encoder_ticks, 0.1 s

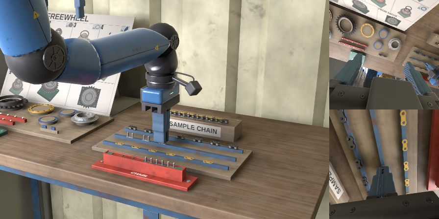R joints 21 14 79 0 -93 -102, 493 -377 34, 0 0 -100, -99 16 0, 3. L joints -28 50 65 0 -115 28, 616 -67 293, 0 0 -100, 0 -100 0, 94. Torso joints 806. Base. Camera -433 -676 420, 91 29 -31, 30 -95 0
2291,2207,2951,2050,988,884,3,1731,2620,2784,2048,740,2365,94,806,0,0,2048

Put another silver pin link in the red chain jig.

2293,2200,2988,2050,957,883,0,1731,2620,2785,2048,739,2365,94,806,0,0,2048
